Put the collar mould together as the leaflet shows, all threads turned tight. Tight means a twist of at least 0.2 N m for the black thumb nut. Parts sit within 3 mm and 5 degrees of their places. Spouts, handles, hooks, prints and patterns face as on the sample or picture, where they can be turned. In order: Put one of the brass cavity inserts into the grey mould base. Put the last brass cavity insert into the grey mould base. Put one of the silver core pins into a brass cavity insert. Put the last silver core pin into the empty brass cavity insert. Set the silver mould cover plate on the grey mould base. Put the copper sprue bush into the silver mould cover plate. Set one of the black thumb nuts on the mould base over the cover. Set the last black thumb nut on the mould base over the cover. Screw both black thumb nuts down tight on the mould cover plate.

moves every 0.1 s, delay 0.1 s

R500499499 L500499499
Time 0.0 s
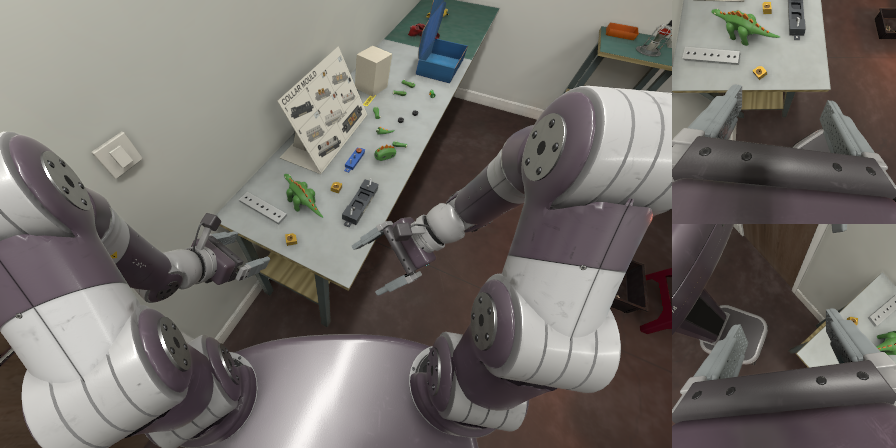C555 R518639318431571489457472586094e553538291 L451649336539569561579509439094e438543284

B501498503
B503494509
B506488518
B509481528
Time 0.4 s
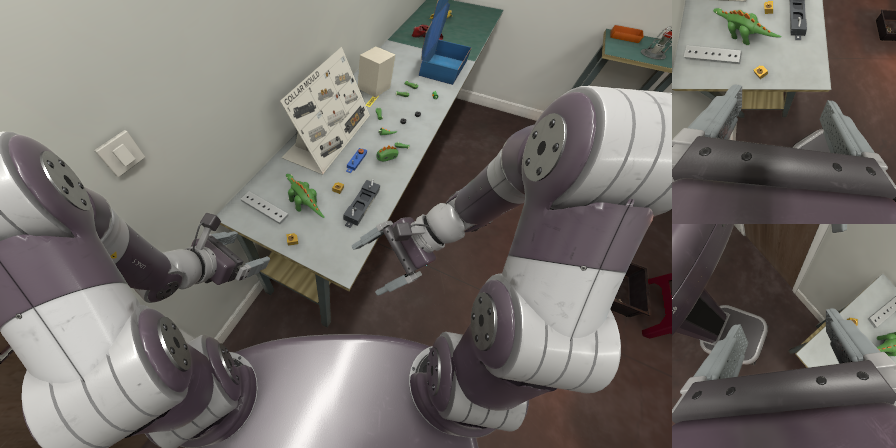C555 R518639318431571489457472586094e553538291 L451649336539568561579509439094e438543285

B512475538
B515470546
B518465553
B520460560
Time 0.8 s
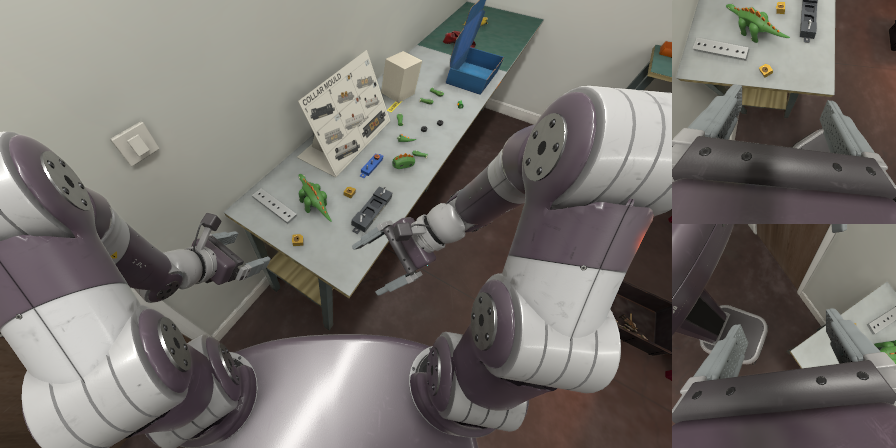C555 R518639318431571489457472586094e552538290 L451648336539568561579509439094e437543285

R501500501 L501500501 B522457565
B524454570
B526451576
B527450579
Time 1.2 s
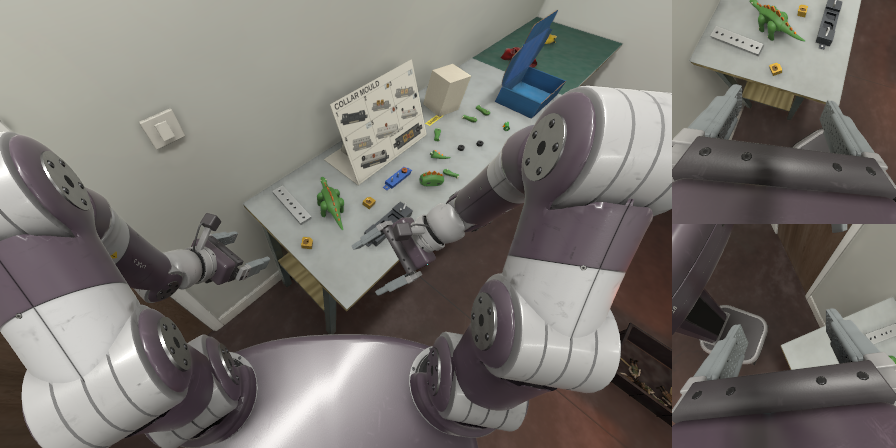C555 R518639318431571489457472586094e551538289 L451648336539568561579509439094e436543286

B528449580
B528448580
B528448580
B528448580
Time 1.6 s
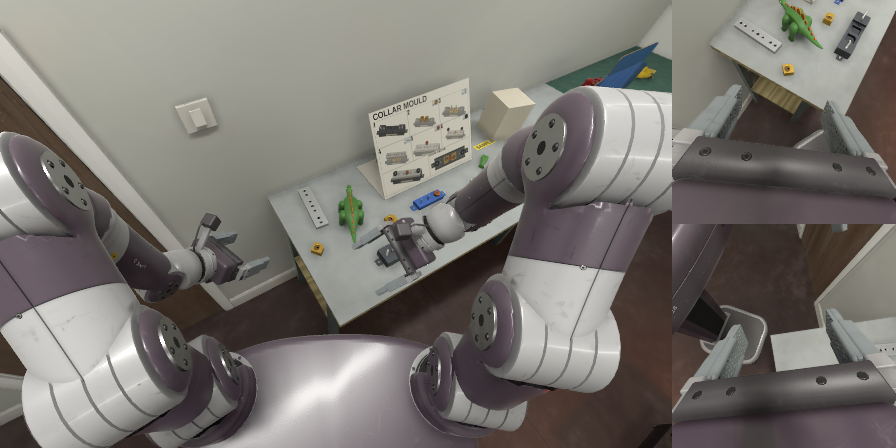C555 R518639318431571489457472586094e551538289 L451648336539568561579509439094e436543285

B527450577
B525453572
B523456567
B521459563
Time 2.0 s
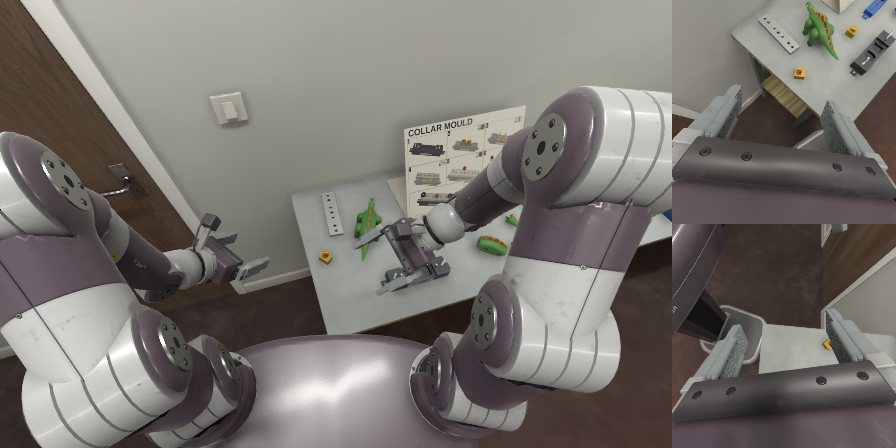C555 R518639318431571489457472586094e550538289 L451648336539569561579509439094e435543285

B518464556
B516469547
B513474539
B510479531
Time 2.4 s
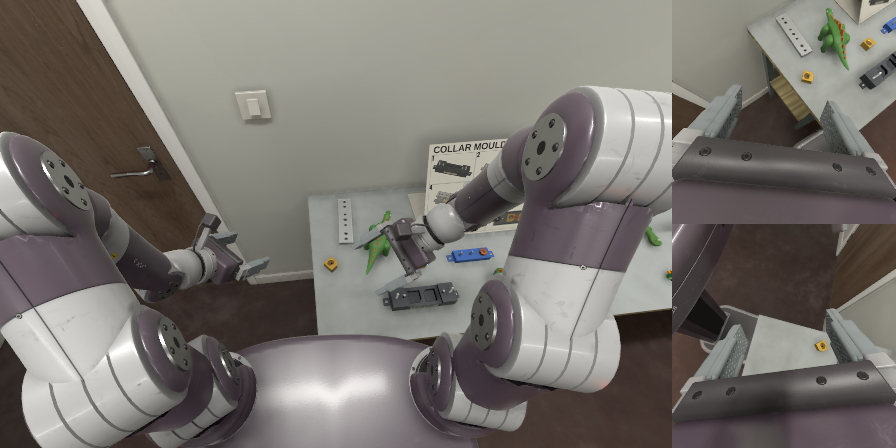C555 R518639318431571489457472586094e551538290 L451649336539569561579509439094e436543285

B507486522
B504492513
hold
hold
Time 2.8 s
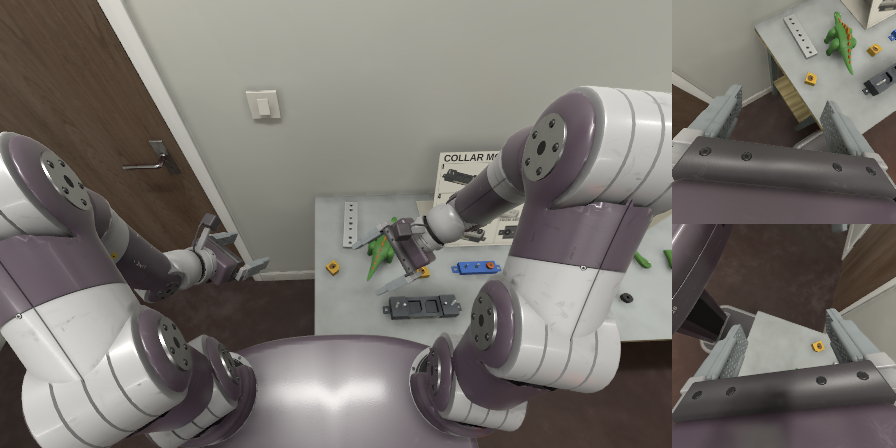C556 R518639318431571489457472586094e552538291 L451649336539569561579509439094e437543284

hold
hold
hold
R506506504499505500479 L507506503500501500500
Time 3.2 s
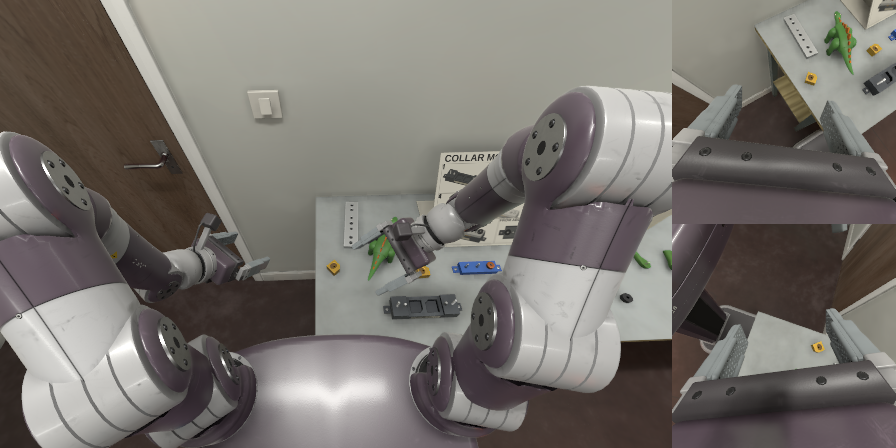C555 R518639318431571489457472586094e553538292 L451649336539569561579509439094e438543285

R511513509499511499500 L514514507499502500500
R518522516498519498500 L522522512499502500500
R525529522497526497500 L528529515499503500500
R530534525496530497500 L532533517498504499500
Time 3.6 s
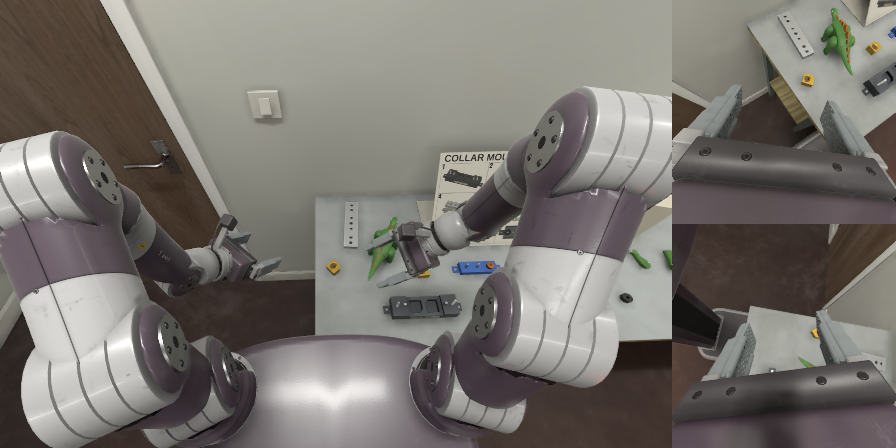C555 R524646323431572502476475594073e556540296 L458656340541569559577508437094e439547291

R532537526496532497500 L532534517498504499500
R533538526495533497500 L532534517498504500500
R534537525495533498500 L532533517499503500500
R535537524495533498500 L532533516499503500500
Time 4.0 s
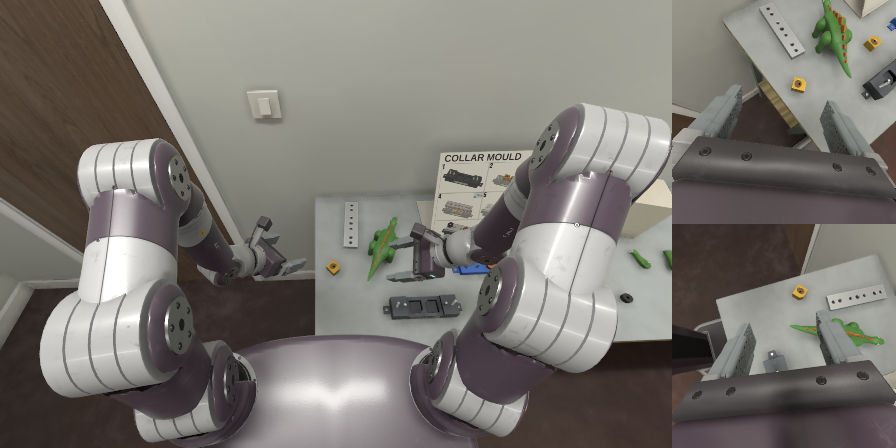C555 R538663335440575527522483596073e566550304 L472672348545571554573505432094e446561306

R535537524495534499500 L532533516499504500500
R535537524496533499500 L531533517498504499500
R535537525496533500500 L531534518498504499500
R534536524496533501500 L531533517499504500500
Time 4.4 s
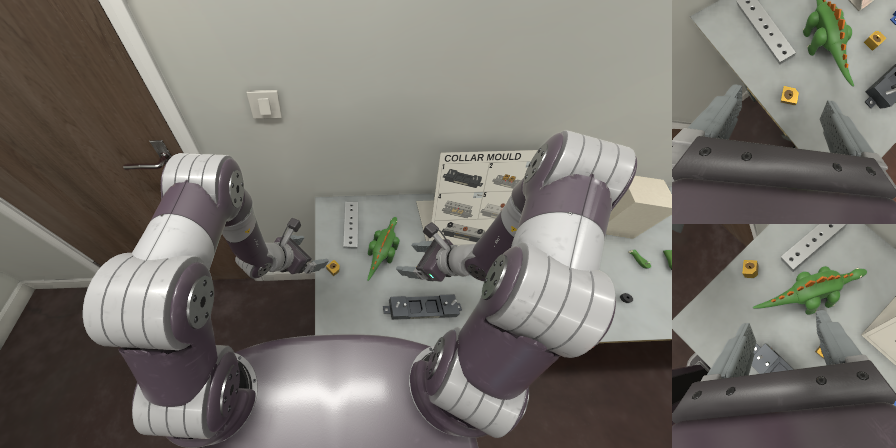C555 R553679345458578547565490576073e574564311 L487687356549572549569502428094e456575317

R535536524496534501500 L530532516499503500500
R534535522496532501500 L526527514499503500500
R531532520497530502500 L521522511499503500500
R526526517498525501500 L515515508
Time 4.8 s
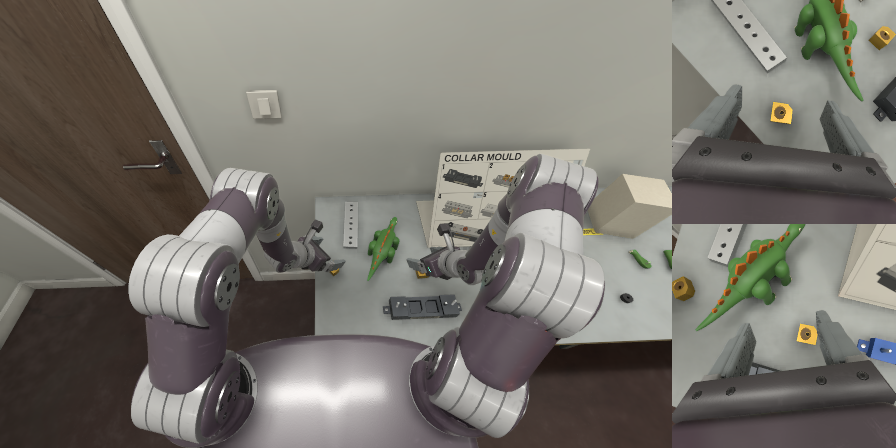C556 R568695355480580557592497538073e577579317 L499700362551573545565501424094e466589323

R521520513498520501500 L509509505500501499500
R514513509499514501500 L503503502
R508508505500509500500 L500500500
R503503502
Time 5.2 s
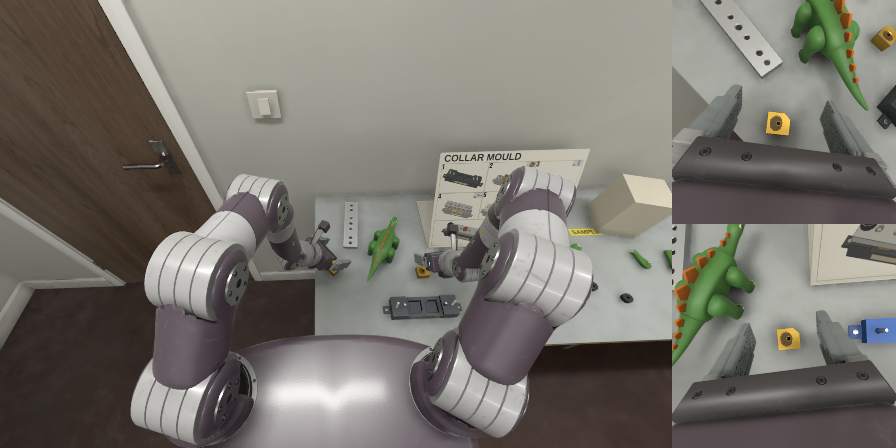C556 R576704360492581558599501512073e578588320 L503704365552573544564500423094e469594325

hold
hold
hold
R499499500500501500500
hold
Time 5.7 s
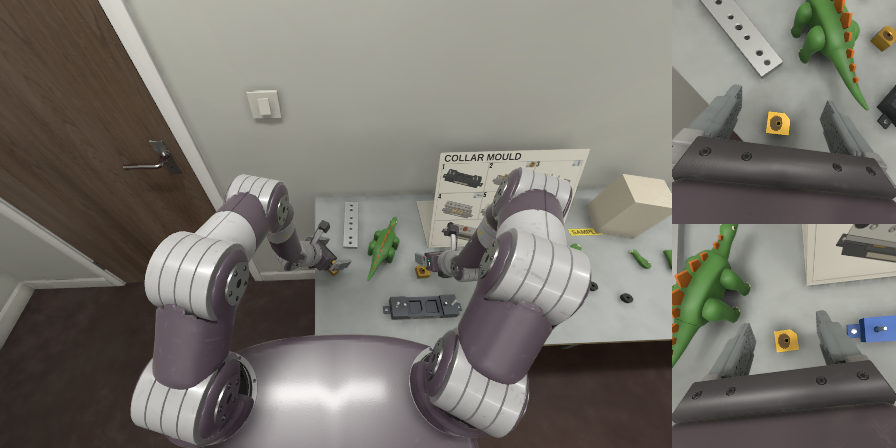C556 R577705361494581558599500510073e577589321 L503704365552573544564500423094e469595325

L498498499
hold
hold
hold
R499506498500500500484
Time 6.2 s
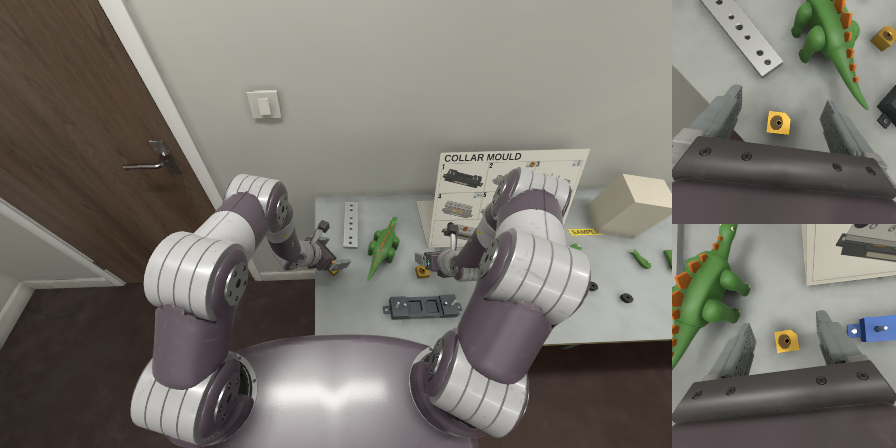C555 R577705361494581558600500509073e577589321 L503704365552573544564500423094e469594325

R498515497
R497524496e503525508
R497530495
R497530496501500499500
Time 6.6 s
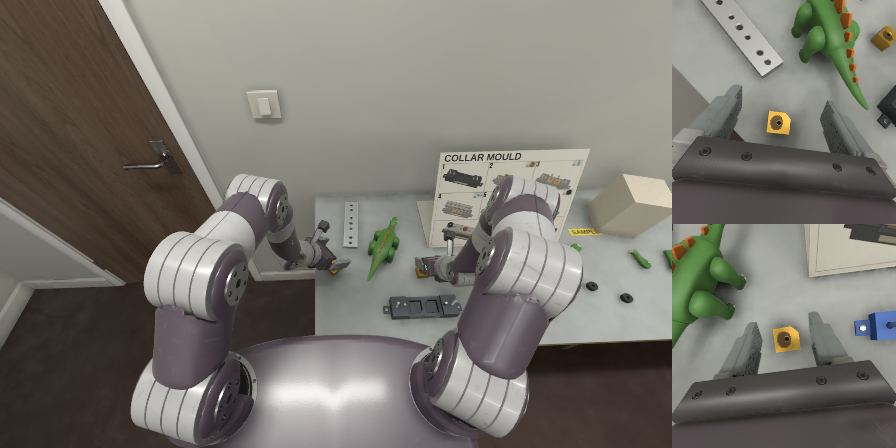C555 R576713360494581558600500510057e578595323 L503704365552573544564500423094e469594325

R498525497
R498517497
R499510498
R499504499
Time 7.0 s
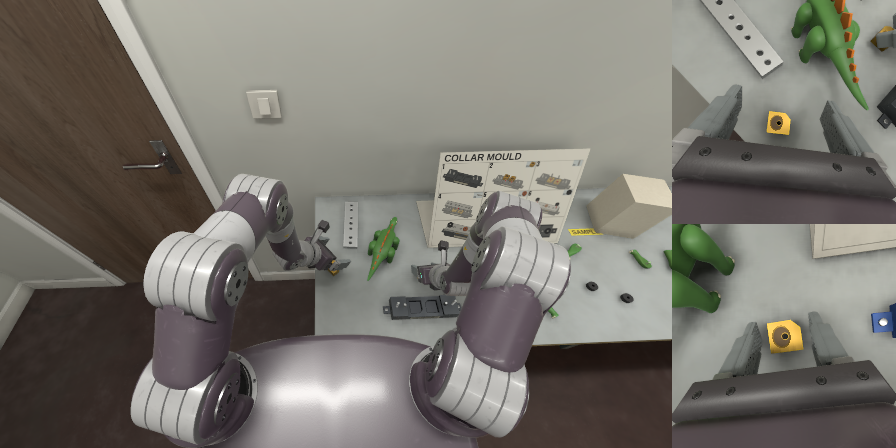C556 R576723359495581559600500510057e578607324 L503704364552573544564500423094e469594325

hold
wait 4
R499498498
hold
R499498499
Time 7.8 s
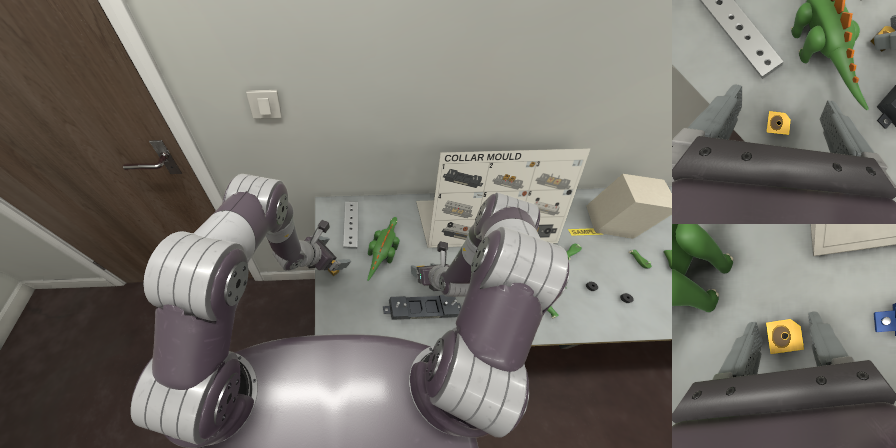C556 R575724359495581559600500509057e578608324 L503704365552573544564500423094e469594325

hold
hold
R499499499500500500460 L499507498500500500463
R499499499500500500460 L499516497500499500500
R499499499500500500460 L498525496500498500500
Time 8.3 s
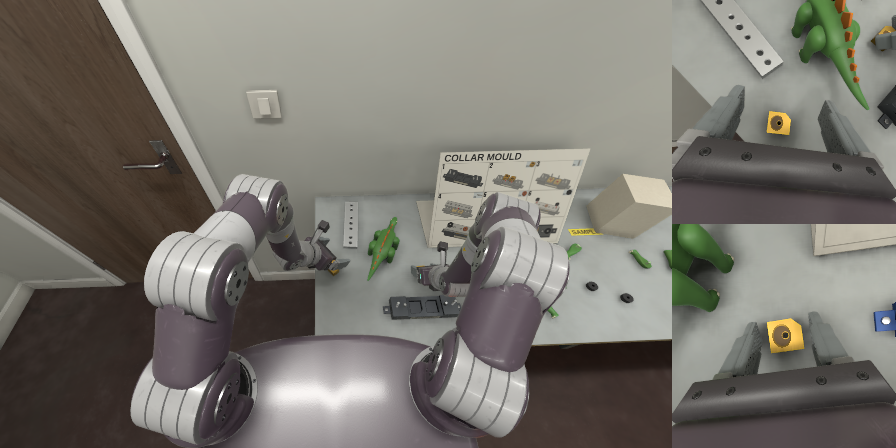C555 R575724359495581559600500509057e578608324 L503705365552573544564500423073e469595325

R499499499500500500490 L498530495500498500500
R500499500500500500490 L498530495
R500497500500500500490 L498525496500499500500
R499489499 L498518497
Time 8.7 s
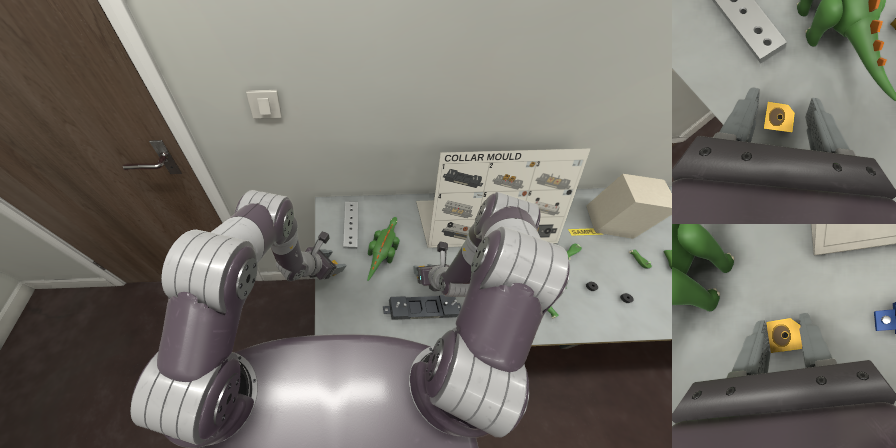C556 R575724359495581559600500509037e578608324 L502717363551573545566500425057e469607326

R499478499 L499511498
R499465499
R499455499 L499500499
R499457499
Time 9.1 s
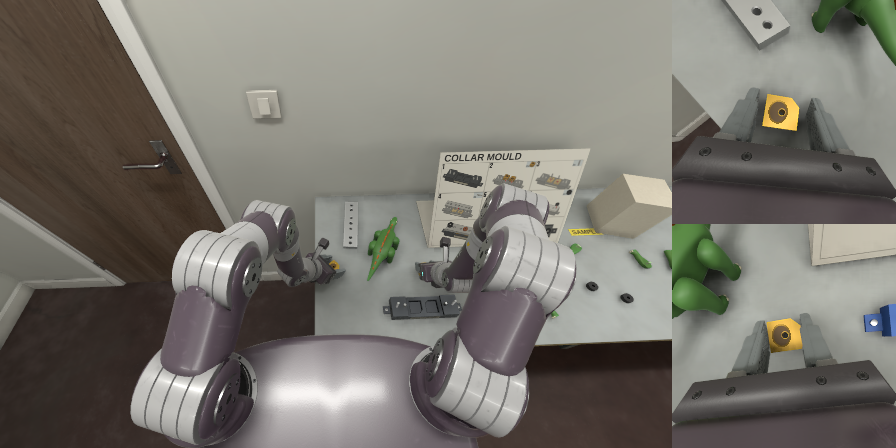C556 R575715359495581559600500509038e578599323 L502723362551573545566500425057e469613326

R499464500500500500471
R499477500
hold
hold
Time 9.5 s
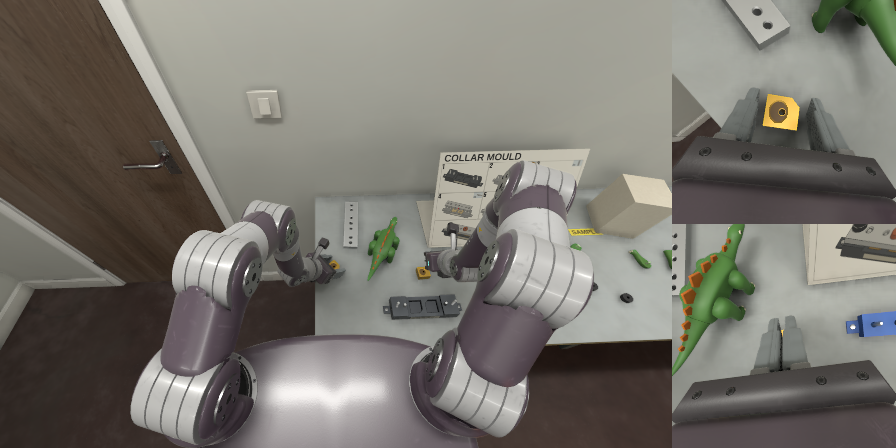C555 R575700359495581559600499509000e576584320 L502723363551573545566500425057e470613326

R499500499500500500540 L499499499500500500460
R500505499500500500540 L499498499500500500460
R500511499500500500540 L499498499500500500460
R500515499500500500522 L500498500500500500490
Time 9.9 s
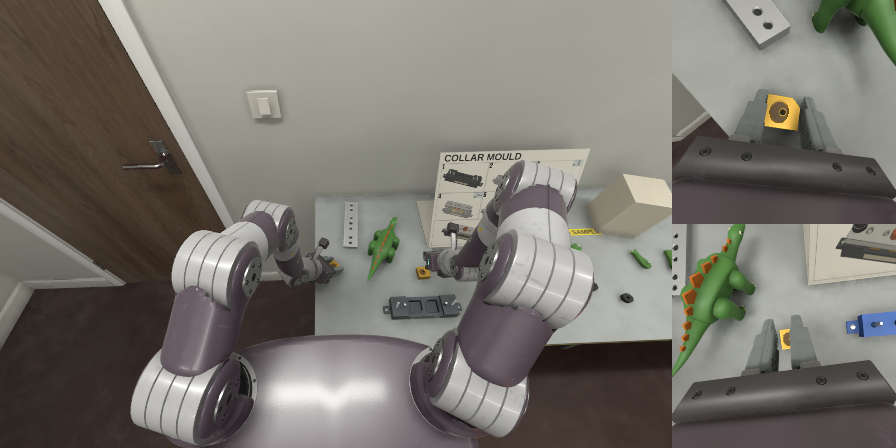C556 R575701359495581558600499509034e576585320 L502723363551573545566500425037e470613326

R499517499 L500498500500500500490
R499513499 L499498499501500500490
R500508499 L499497499
L499489499
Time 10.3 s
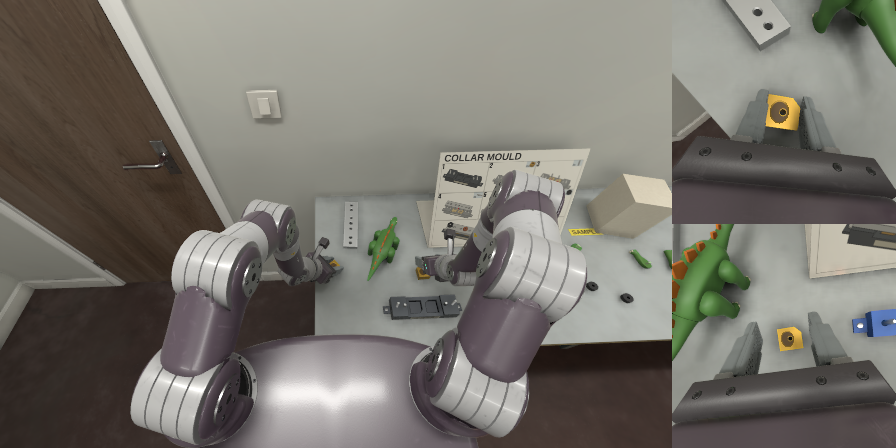C556 R575708359495581558600500509056e577592322 L502723363551573545566500425038e470612326

R499500499 L498479499
L493467498500499499500
L486458498500497499500
L476458498500495500500
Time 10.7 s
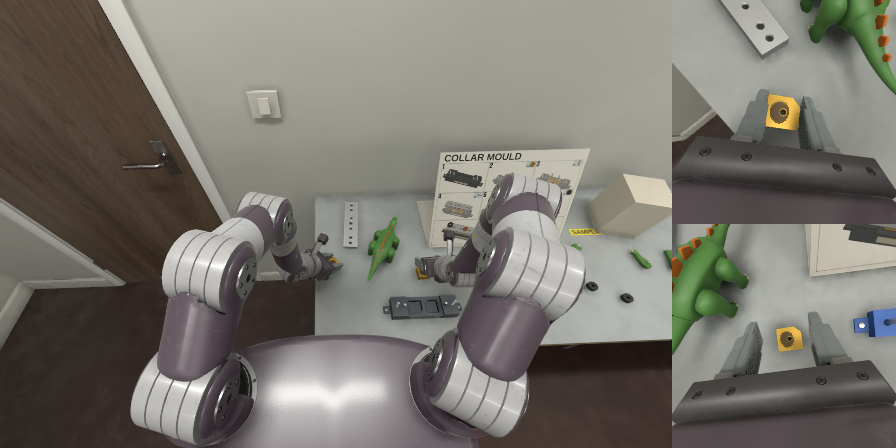C556 R575709359495581558600500509056e577593322 L501715362551573546567500426038e469604325

L466465496499493500500
L459470497500491500500
L456473497500491500500
L455474496500490500500
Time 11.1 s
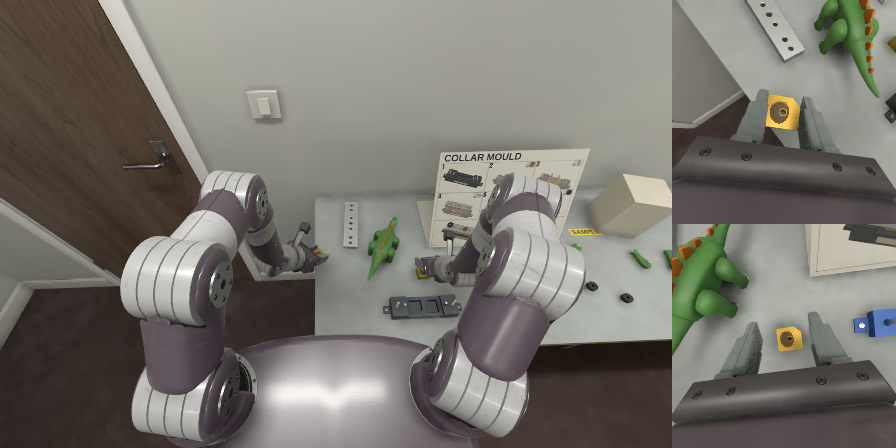C555 R575709359495581558600500509056e577593322 L488699362546573550574500433038e460588323

L455474496500490500500
L456475496500490500500
L457476496500491500500
L462479497500492500500
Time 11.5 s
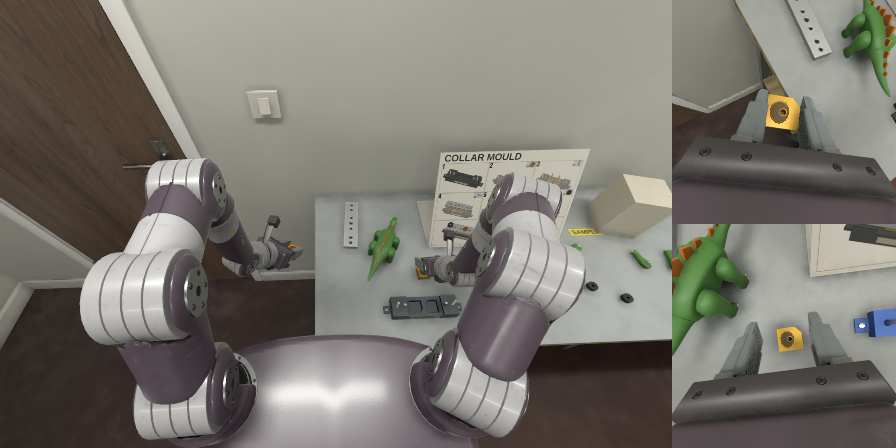C556 R576709359495581558600500509056e577593322 L468688361538573556583500444038e447577318

L470483498500493500500
L479487498500495500500
L487492498500497500500
L493495499
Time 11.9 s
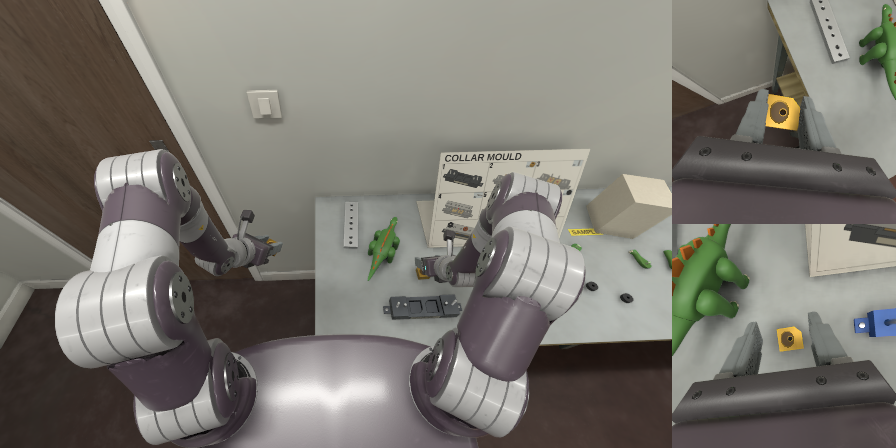C555 R576709359495581558600500509056e577593322 L455681360533573560588499453038e439571313

hold
hold
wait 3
R501499499 L500499498
hold
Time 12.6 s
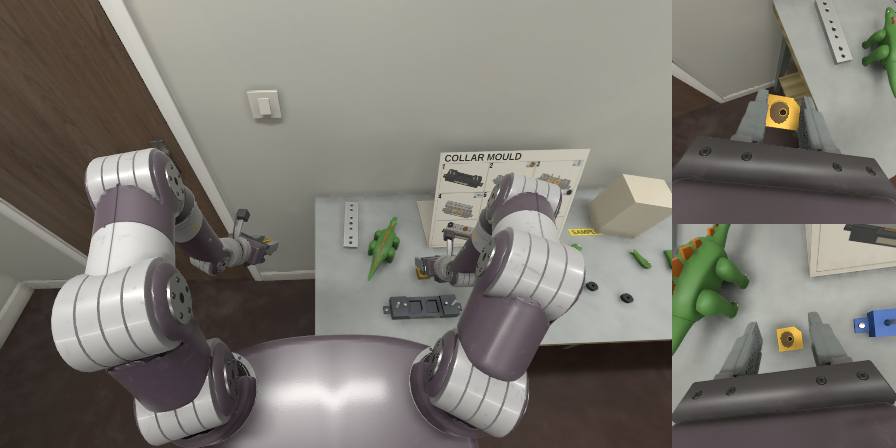C555 R576709359495581558600500509056e577593322 L454680360532573560589500454038e438570312

hold
hold
R500509498501501501500
R500519497
R500525497
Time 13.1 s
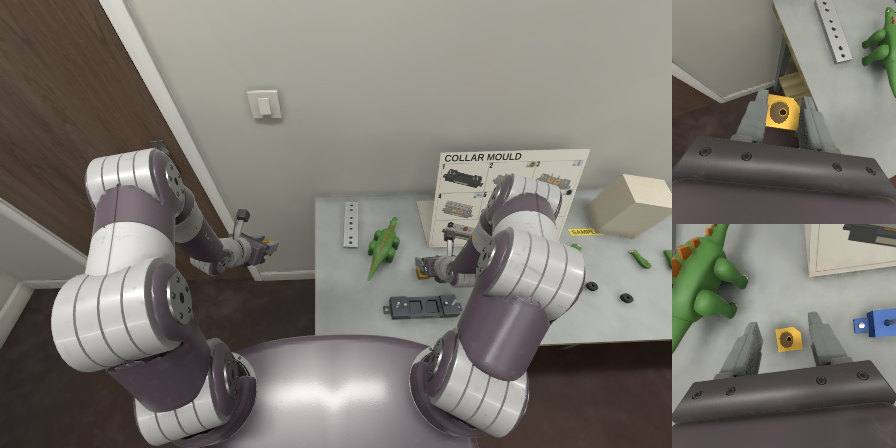C555 R576711359495581559600500509056e578595322 L454680360532573560589500454038e438570312

R500528497
R500522497
R500513498 L500499499
R500506498
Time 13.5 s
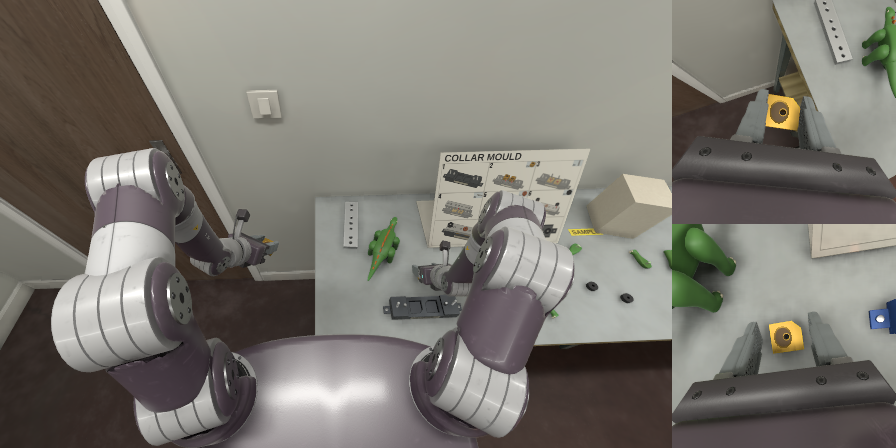C556 R576722358495581559600500508056e579606323 L454680359532573560589500454038e438570312

hold
hold
hold
R500498500500500500460 L505501494501505500500
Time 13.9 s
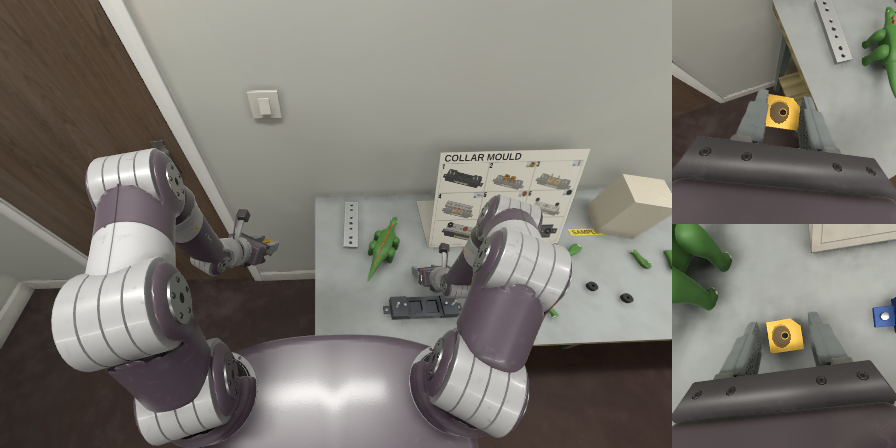C555 R576724358495581559600500508056e579608323 L454680360532573560589500454038e438570312

R500497500500500500460 L510504488501510500500
R499498500500500500460 L513507483500514500500
L515509480500516500500
L516509479500517499500
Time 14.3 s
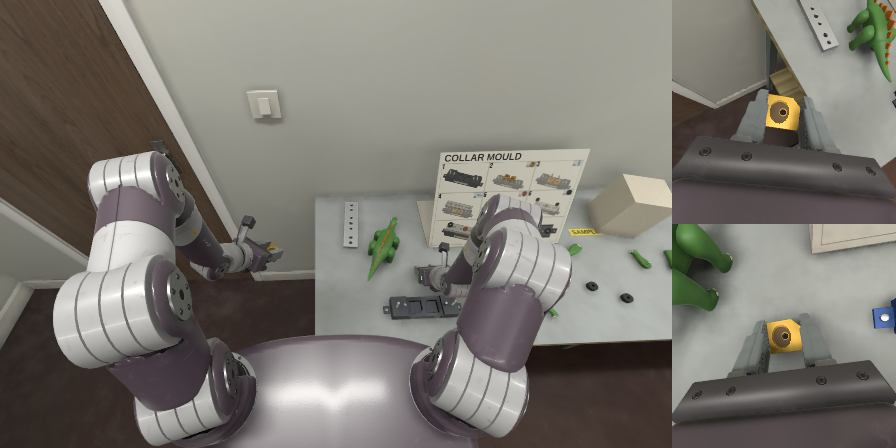C556 R576723358495581559600500508037e579608323 L458683354541573555580500440038e437572313

R500497499 L516509479500518499500
R500488499 L515509480500518500500
R500478499 L515509479500517500500
R500465499 L515509478501517500500
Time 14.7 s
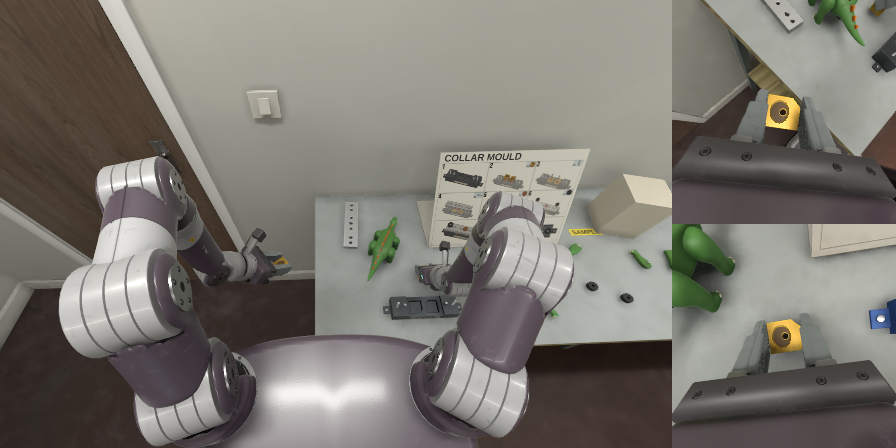C556 R576720358495581559600500508037e579606323 L465688346554573542561500421038e435576315

R500456498 L515509478500517499500
R500456498 L515509478500518499500
R499463499 L514509479500518500500
R500474500 L514509479500517500500
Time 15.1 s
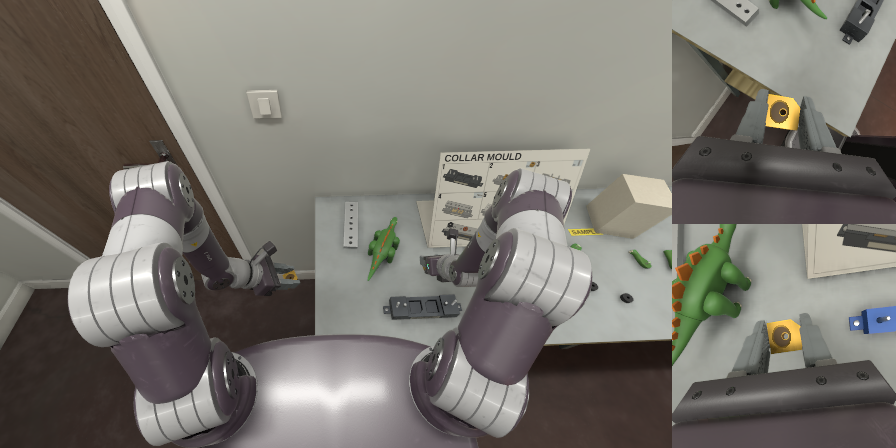C555 R576703358495581559600500508037e578589321 L472692337563573526538500408038e436581318

R500484500 L515509479500517500500
R500492500 L514508480501517500500
L513507481500516500500
L509505485500511500500
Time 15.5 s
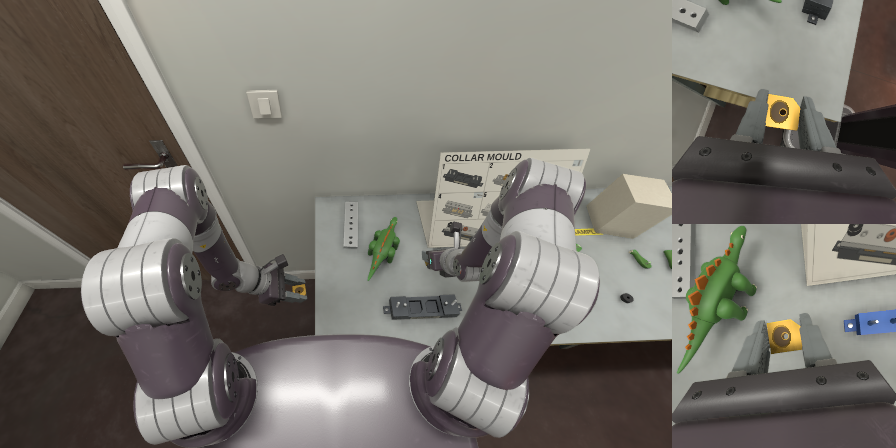C556 R576697358495581559600500508037e576582318 L479697328568573509513500401038e439585321

L505503490500507500500
L502501494500504500500
hold
hold
